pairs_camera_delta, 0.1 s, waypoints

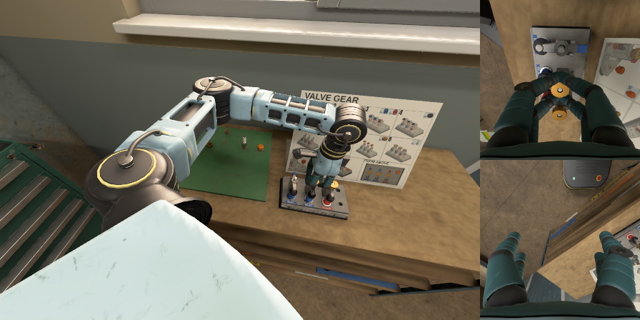R 416 226 150, 0 64 77, -63 -60 50, 112, tips 19 -66 131, 19 66 131, -19 66 131, -19 -66 131. L 230 65 542, 0 64 77, 18 -76 63, 0, tips 19 2 129, 19 -4 130, -19 -6 131, -19 6 131. Base. Head 51 50. Camera 566, 0 -64 -77

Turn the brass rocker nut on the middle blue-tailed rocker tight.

R: position x=-1 y=+0 z=+0 | L: position x=-1 y=-1 z=-1 rotation rx=+0.1 ry=+33.5 rz=+40.3 thumb thumb_x=+0 thumb_y=-4 thumb_z=-2 index index_x=+0 index_y=+10 index_z=-5 middle middle_x=+0 middle_y=+12 middle_z=-6 ring ring_x=+0 ring_y=-12 ring_z=-5 | head pan=-0.3 tilt=+0.0
